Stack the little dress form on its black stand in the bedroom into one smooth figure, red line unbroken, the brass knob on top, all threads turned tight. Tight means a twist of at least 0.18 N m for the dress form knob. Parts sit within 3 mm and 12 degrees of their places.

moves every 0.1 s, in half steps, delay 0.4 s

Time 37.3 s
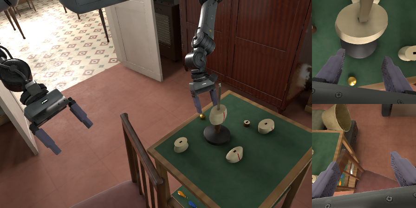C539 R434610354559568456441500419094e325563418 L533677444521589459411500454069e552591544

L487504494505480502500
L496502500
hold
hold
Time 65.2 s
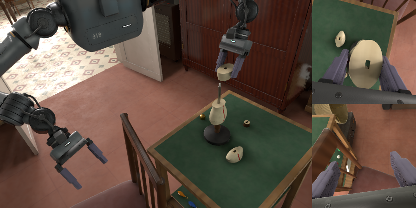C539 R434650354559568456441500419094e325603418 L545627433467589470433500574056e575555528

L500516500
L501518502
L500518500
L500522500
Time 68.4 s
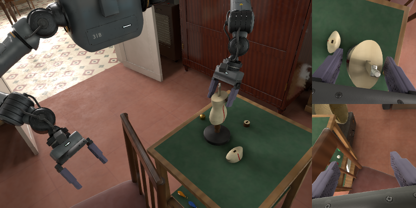C539 R434650354559568457441500419094e325603418 L543654431466589469433500574076e576565522

L567492556e499496558
L574486559
L576470547502498499500
L574452529501494497500
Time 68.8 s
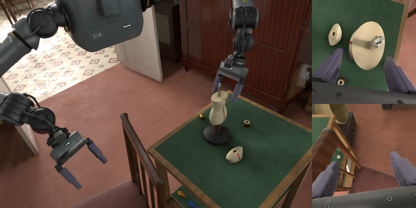C539 R434650354559568457441500419094e325603418 L552654439466589469433500574076e577565531

L555440498505482496500
L534436472509472495500
L518438452508468493500
L506444444508466493500
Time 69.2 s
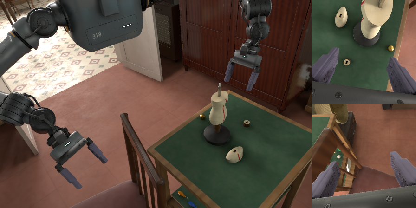C539 R434650354559568457441500419094e325603418 L568647449468589469431500572094e576564542

L497462437510466494500e497464437
L490482431510466494500e494466425
L485510433510466494500
L479536440509466496500
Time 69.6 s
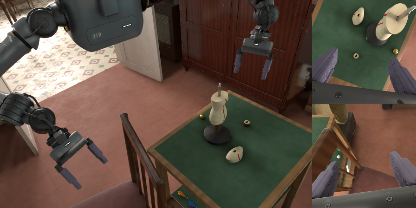C539 R434650354559568457441500419094e325603418 L573632439481593468414500551094e576559536

L477556451509466496500
L477564462509466496500
L476566466510466498500
L478568470510466498500
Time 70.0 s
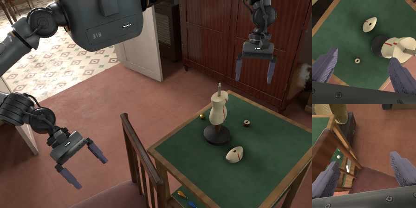C539 R434650354559568456441500419094e325603418 L570636424492596472404500527094e574554518

L479570474511466500500
L478572476511466500500
L478572476511466500500e476534439
L479572478509466501500e472532440
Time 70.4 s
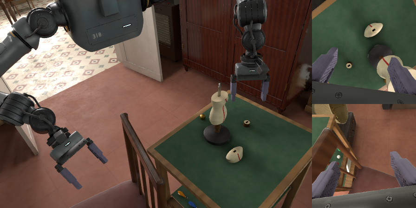C539 R434650354559568456441500419094e325603418 L565650418499598478400500504094e572559503

L481572478510466503500
L480572476510466503500
L480572476510466503500
L482570475510466505500
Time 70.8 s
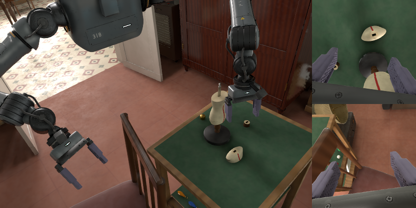C539 R434649354559568456441500419094e325603418 L560666413503599487403500477094e566567489

L485562478508470505500
L491552482506476504500
L497538486503484503500
L501526491503490501500
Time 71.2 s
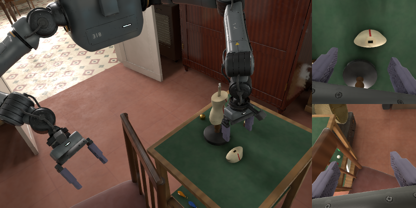C539 R434650354559568456441500419094e325603418 L556684407502600497414500449094e556579475

R500500500 L502512495502494499500
hold
hold
hold
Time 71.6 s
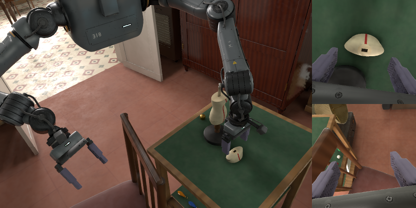C539 R434650354559568457441500419094e325603418 L555691404500600500420500440094e549586469

L500500500
L500502500
L500516500
L500530500
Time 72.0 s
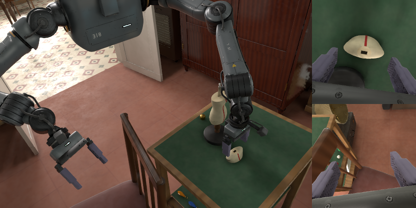C539 R434650354559568457441500419094e325603418 L555692404500600500420500439094e548587468

L500542500
L499544498
L499538498
L500526500
L502514499
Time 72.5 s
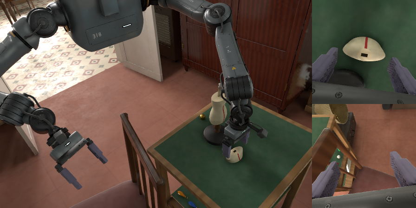C539 R434650354559568457441500419094e325603418 L555696404500600500420500439094e545591467

hold
hold
L500500500500500500481
hold
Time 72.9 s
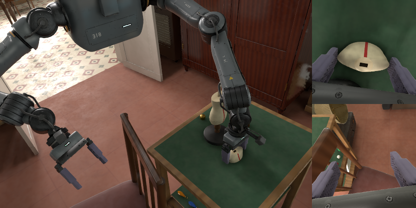C539 R434650354559568457441500419094e325603418 L555704404500600500420500439094e542595466

hold
hold
hold
hold
hold
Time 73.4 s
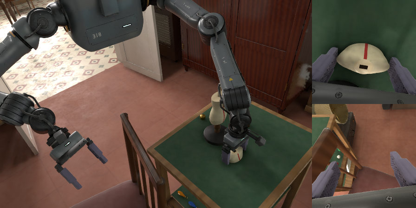C539 R434650354559568457441500419094e325603418 L555704403500600500420500440089e541595465

hold
R500498500 L500496500
R500488500e500490500 L500488500e505484502
R500474500e500476500 L500474500e505472502
R500464500e500466500 L500462500e503464503
R500456500e500460500 L502454499e505456502
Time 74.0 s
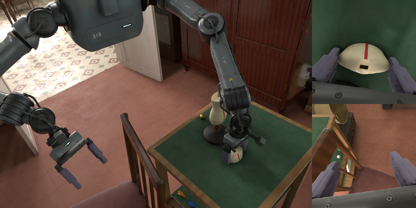C539 R434649354559568457441500419094e325603418 L555703403500600500420500440088e542595466

R500456500e499460498 L500456500e505456502
R500464500e500464500 L500464500e501464502
R500466500e500466500 L500466500e500466500
R500468500e500468500 L500468500e500468500
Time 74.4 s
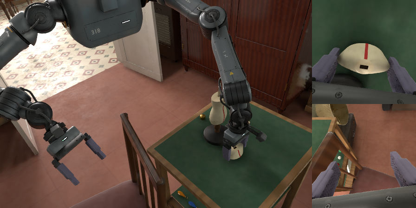C539 R434642354559568456441500419094e325596417 L555696404500600500420500440088e543587466

R500468500e501468502 L500468500e501468502
R500464500e501464502 L501464502e501464502
R500462500e500460500 L500460500e501460502
R500464500e500462500 L499464498e500464500
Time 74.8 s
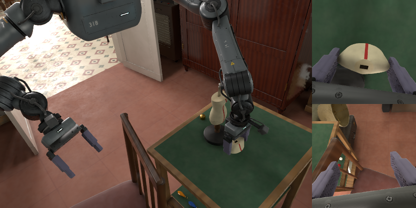C539 R434633354559568457441500419094e325588417 L555687403500600500420500440088e543579466

R500466500e500466500 L500468500e500466500
R500468500e501468502 L500468500e500468500
R500468500e501468502 L500468500e498468501
R500466500e501464502 L500466500e500466500
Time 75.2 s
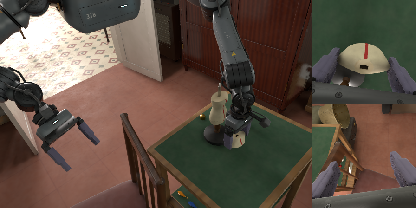C539 R434625354559568457441500419094e325580417 L555679403500600500420500440088e543571466

R500464500e500464500 L500464500e501464502
R500466500e500466500 L500466500e500464500
R500466500e500466500 L500466500e500466500
R500472500e501468502 L500470500e497470499
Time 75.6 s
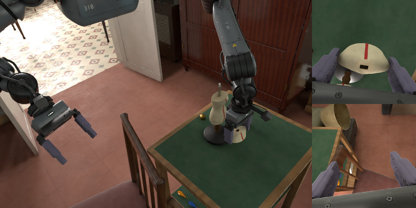C539 R434617354559568457441500419094e325572417 L555671404500600500420500440088e543564466

R500482500e501474504 L500482500e493478498
Re501488502 Le491490499
R500500500
hold
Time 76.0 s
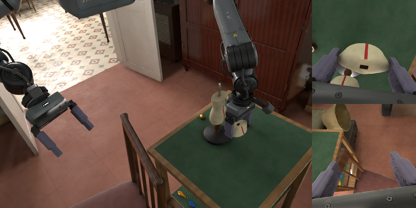C539 R434610354559568456441500419094e325565417 L555664403500600500420500440088e543556466

hold
hold
L489486504
L475470508
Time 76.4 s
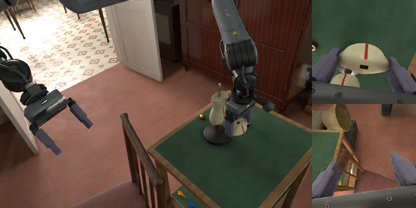C539 R434610354559568457441500419094e325563418 L555664403500600500420500440088e542555466

L464454512500498500500
L452446514
L443436518500498500500
L435426521
L433424522501498502500
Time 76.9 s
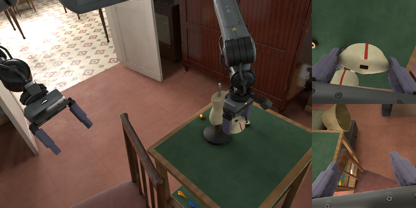C539 R434610354559568457441500419094e325563418 L550658405500600500421500439088e547550469

L431424521501496502500
L431424521e506450498
L431424521503498501500e496436495
L431424521503498501500e489430489
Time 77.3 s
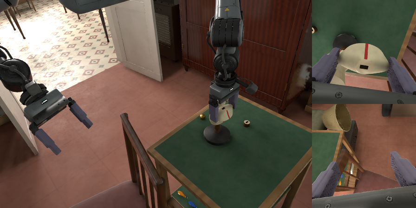C539 R434610354559568457441500419094e325563418 L538644409501600499421500438088e554541473

L439432526e489428494
L486468546500498500500e512448521
L536504565500496500500e542482552
L560524576501496502500e551506566
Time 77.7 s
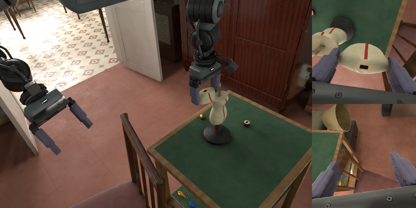C539 R434610354559568457441500419094e325563418 L523627413500600500423500436088e554528473

L565528573
L559526563501498502500
L552522551502498499500e533520556
L541516529
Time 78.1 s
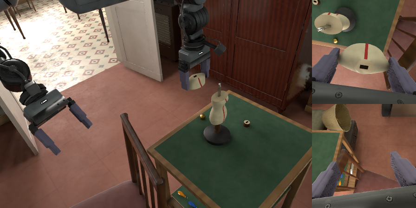C539 R434610354559568457441500419094e325563418 L523622425501600499424500435088e561522482

L530508512500498500500
L518502502
hold
hold
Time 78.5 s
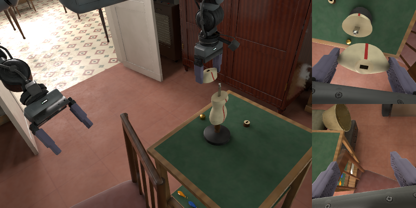C539 R434610354559568457441500419094e325563418 L535628438500600500425500434088e569526495

hold
hold
L512500487
L522502474
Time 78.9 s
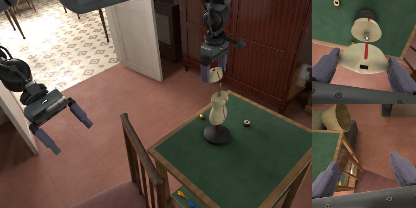C539 R434610354559568457441500419094e325563418 L538629438500600500426500433088e569526496

L522504474
L516506481
L509510490
L505512496
L502512499
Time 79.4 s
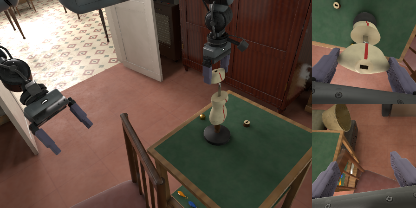C539 R434610354559568456441500419094e325563418 L542629434500600500426500433088e569526494

L500514500
L500518500
L500520500
L500522500
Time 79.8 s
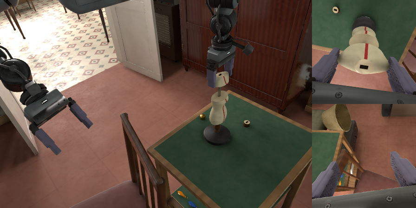C539 R434610354559568457441500419094e325563418 L543631433500600500426500433088e568528493

L500522500
L500514500
hold
hold
